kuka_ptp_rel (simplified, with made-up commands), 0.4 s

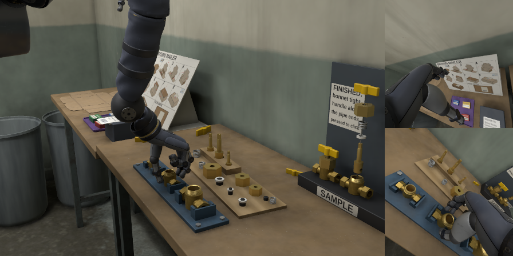R joints 33 99 -121 119 -45 -48 151, 160 -497 39, 0 -1 -100, 88 -47 0, 43, tips 15 18 124, 24 75 126, 6 75 125, -10 40 63, -21 39 58. L joints 94 0 -73 79 54 -97 71, 580 -94 427, 0 0 -100, -100 0 0, 96, tips 15 12 123, 21 -106 124, 4 -106 125, -13 -107 122, -28 -104 102. Torso joints 854. Base. Camera -624 -1000 448, 83 47 -30, 48 -88 -3

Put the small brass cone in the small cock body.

R: PTP_REL {A1 -0.39, A2 7.79, A3 3.19, A4 5.82, A5 0.64, A6 3.79, A7 -3.32}
R: GRIP(42.5)
R: SET_ring({ring_x 0.1, ring_y -0.1, ring_z 2.6})
